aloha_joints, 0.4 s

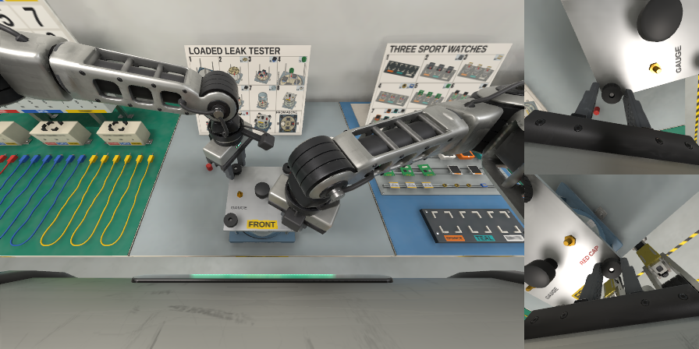R joints 76 28 -96 138 -108 91 142, 229 -70 142, 0 0 -100, -52 -85 0, 29. L joints 93 28 -107 112 -94 75 142, 369 70 143, 0 0 -100, -85 53 0, 40. Torso joints 469. Base. Head 0 58. Camera 109 0 528, 53 0 -85, 0 -100 0
[1.617, 0.485, -1.866, 1.956, -1.639, 1.300, 2.484, 0.37, 1.319, 0.497, -1.682, 2.412, -1.888, 1.583, 2.476, 0.26, 0.469, 0.000, 0.000, 0.000, 0.000, 1.012]

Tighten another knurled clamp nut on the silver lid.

[1.613, 0.487, -1.860, 1.956, -1.641, 1.307, 2.698, 0.16, 1.309, 0.499, -1.671, 2.413, -1.891, 1.593, 2.682, 0.36, 0.469, 0.000, 0.000, 0.000, 0.002, 1.012]
